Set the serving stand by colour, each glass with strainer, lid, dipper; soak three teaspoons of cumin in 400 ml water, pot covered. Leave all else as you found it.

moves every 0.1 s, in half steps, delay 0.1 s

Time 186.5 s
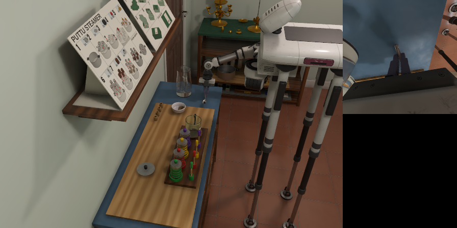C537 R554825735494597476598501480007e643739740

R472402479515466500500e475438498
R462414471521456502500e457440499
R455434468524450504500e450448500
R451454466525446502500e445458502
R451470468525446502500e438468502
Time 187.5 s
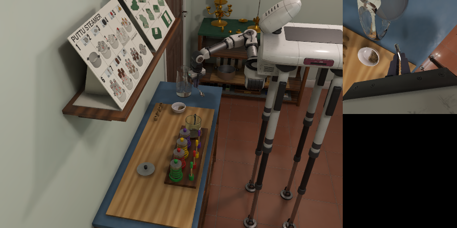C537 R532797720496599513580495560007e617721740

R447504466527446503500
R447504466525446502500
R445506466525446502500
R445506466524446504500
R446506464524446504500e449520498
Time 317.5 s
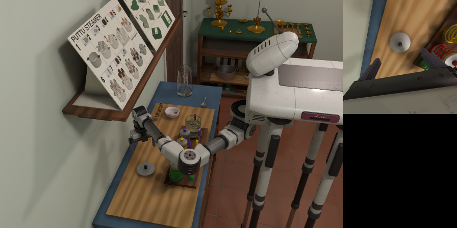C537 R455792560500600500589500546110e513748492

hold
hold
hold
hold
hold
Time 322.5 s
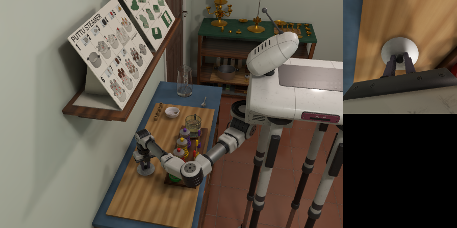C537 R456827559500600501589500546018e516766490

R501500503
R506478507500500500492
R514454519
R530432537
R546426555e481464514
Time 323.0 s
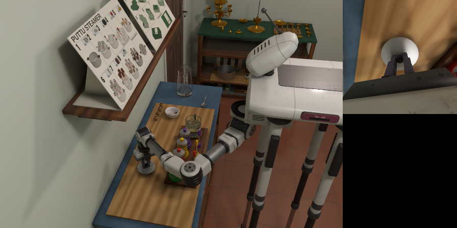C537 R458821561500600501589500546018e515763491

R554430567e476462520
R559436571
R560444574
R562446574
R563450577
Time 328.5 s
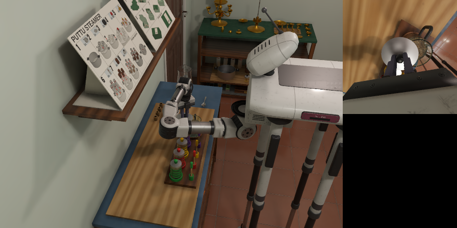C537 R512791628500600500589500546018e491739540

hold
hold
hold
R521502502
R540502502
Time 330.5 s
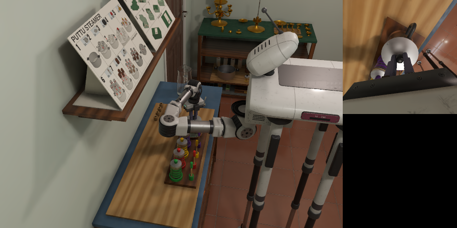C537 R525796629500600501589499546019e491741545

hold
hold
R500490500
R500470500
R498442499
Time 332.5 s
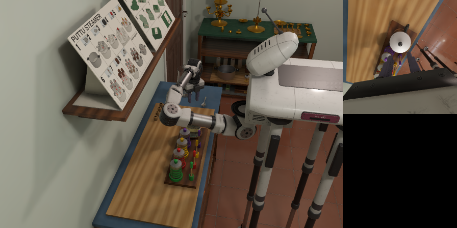C537 R525763629501600501589499546037e493725546

hold
hold
hold
hold
hold
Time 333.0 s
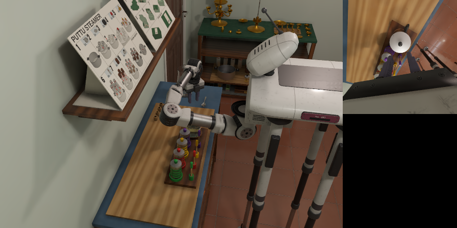C537 R525763629501600501589499546037e493725546

hold
hold
hold
hold
hold
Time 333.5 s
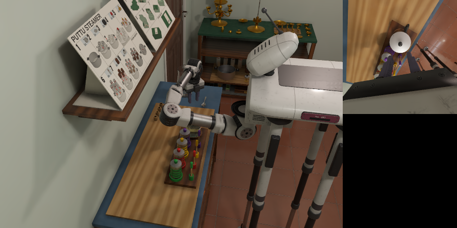C537 R525763629501600501589499546037e493725546

hold
hold
hold
hold
hold
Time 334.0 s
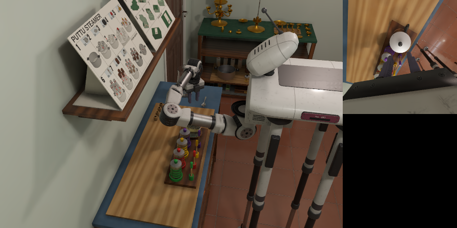C537 R525763629501600501589499546037e493725546

hold
hold
hold
hold
hold
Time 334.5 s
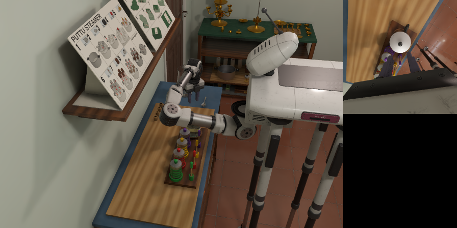C537 R525763629501600501589499546037e493725546

hold
hold
hold
hold
hold
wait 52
done
